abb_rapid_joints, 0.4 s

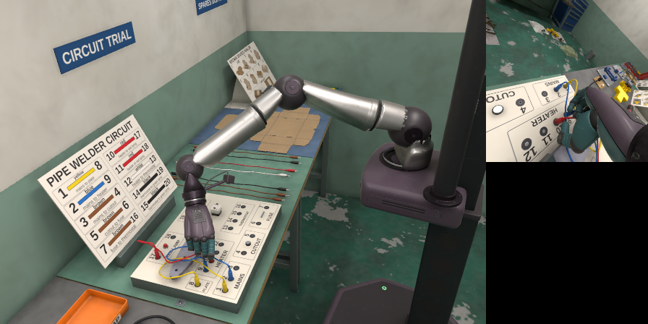R joints -22 72 39 54 0 63 -95, 459 467 855, 0 1 -100, -68 74 1, 12, tips 17 28 106, 17 66 108, 6 44 77, -10 40 66, -21 39 59. Torso joints 684. Base. Camera -59 1083 1591, 46 -73 -50, -86 -50 -7
MoveAbsJ [-22.2,72.0,39.3,53.8,0.2,62.6,-95.3], vmax, fine, tool0;
g_MoveTo 11.8;
Set_thumb [17.2,28.1,106.1];
Set_index [17.3,66.1,108.2];
Set_middle [5.9,43.7,77.3];
Set_ring [-9.8,40.0,66.1];
Set_little [-21.3,39.1,59.4];
Set_torso [683.9];
Set_base [0.0,0.0,0.0];

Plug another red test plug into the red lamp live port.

MoveAbsJ [-22.0,67.2,40.1,53.8,0.9,66.4,-92.7], vmax, fine, tool0;
Set_thumb [16.8,27.4,106.7];
Set_index [17.1,65.4,108.0];
Set_middle [5.9,43.7,76.3];
Set_ring [-9.9,40.0,66.2];
Set_little [-20.8,39.1,58.7];
Set_base [0.0,-0.1,0.0];
